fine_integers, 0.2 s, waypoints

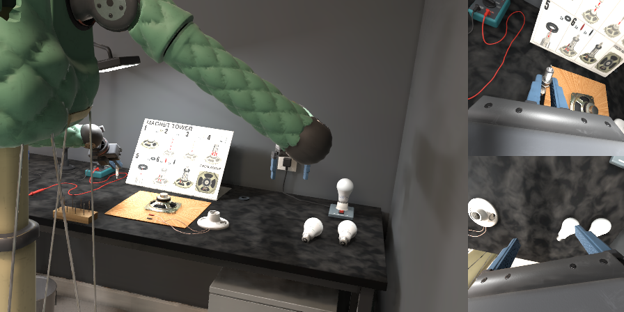R 672 -611 200, 0 0 -100, 47 -88 0, 110. L 708 61 134, 74 -14 -66, -2 -98 19, 18. Base. Camera -1024 -777 659, 95 21 -23, 23 -97 8
67182,-61087,20021,30475,7572,7,11000,70809,6121,13370,27035,943,11938,1767,0,0,0

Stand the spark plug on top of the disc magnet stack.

67184,-61076,20042,30475,7573,10,11000,70002,612,13448,26480,-347,13173,0,0,-4,-3
